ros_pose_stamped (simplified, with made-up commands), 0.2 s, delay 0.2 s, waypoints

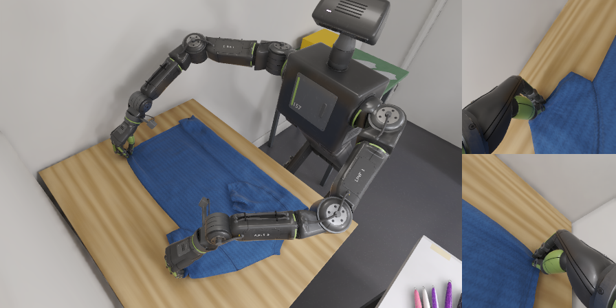R 616 -407 17, 0 0 -100, 100 8 0, 0, tips 14 38 125, 21 51 126, 2 52 126, -13 47 122, -28 49 109. L 671 89 18, 1 0 -100, -91 41 -1, 0, tips 14 -41 124, 22 -50 126, 5 -50 124, -13 -47 122, -27 -49 109. Base. Camera 802 416 875, -45 -51 -74, -79 61 6
right_pose: {position: {x: 0.6156, y: -0.4066, z: 0.0168}, orientation: {x: -0.679, y: -0.734, z: 0.001, w: 0.001}}
right_gripper: {position: 0.0000}
right_thumb: {thumb_x: 0.0145, thumb_y: 0.0378, thumb_z: 0.1254}
right_index: {index_x: 0.0214, index_y: 0.0512, index_z: 0.1259}
right_middle: {middle_x: 0.0022, middle_y: 0.0522, middle_z: 0.1258}
right_ring: {ring_x: -0.0126, ring_y: 0.0466, ring_z: 0.1216}
right_little: {little_x: -0.0279, little_y: 0.0489, little_z: 0.1088}
left_pose: {position: {x: 0.6712, y: 0.0894, z: 0.0176}, orientation: {x: -0.543, y: 0.839, z: -0.002, w: 0.004}}
left_gripper: {position: 0.0000}
left_thumb: {thumb_x: 0.0138, thumb_y: -0.0415, thumb_z: 0.1243}
left_index: {index_x: 0.0219, index_y: -0.0504, index_z: 0.1257}
left_middle: {middle_x: 0.0046, middle_y: -0.0501, middle_z: 0.1244}
left_ring: {ring_x: -0.0128, ring_y: -0.0466, ring_z: 0.1216}
left_little: {little_x: -0.0273, little_y: -0.0491, little_z: 0.1093}
base: {forward: 0.0000, left: 0.0000, turn_left: 0.000}

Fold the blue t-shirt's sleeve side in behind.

right_pose: {position: {x: 0.6088, y: -0.4089, z: 0.0268}, orientation: {x: -0.679, y: -0.734, z: -0.009, w: -0.011}}
right_gripper: {position: 0.0004}
right_thumb: {thumb_x: 0.0206, thumb_y: 0.0826, thumb_z: 0.0998}
right_index: {index_x: 0.0181, index_y: 0.0246, index_z: 0.1120}
right_middle: {middle_x: 0.0049, middle_y: 0.0393, middle_z: 0.1194}
right_ring: {ring_x: -0.0126, ring_y: 0.0465, ring_z: 0.1216}
right_little: {little_x: -0.0278, little_y: 0.0488, little_z: 0.1088}
left_pose: {position: {x: 0.6572, y: 0.0876, z: 0.0426}, orientation: {x: -0.543, y: 0.840, z: 0.001, w: 0.003}}
left_thumb: {thumb_x: 0.0210, thumb_y: -0.0817, thumb_z: 0.1002}
left_index: {index_x: 0.0178, index_y: -0.0263, index_z: 0.1133}
left_middle: {middle_x: 0.0050, middle_y: -0.0400, middle_z: 0.1189}
left_ring: {ring_x: -0.0128, ring_y: -0.0465, ring_z: 0.1216}
left_little: {little_x: -0.0280, little_y: -0.0494, little_z: 0.1092}
base: {forward: -0.0005, left: 0.0001, turn_left: 0.000}
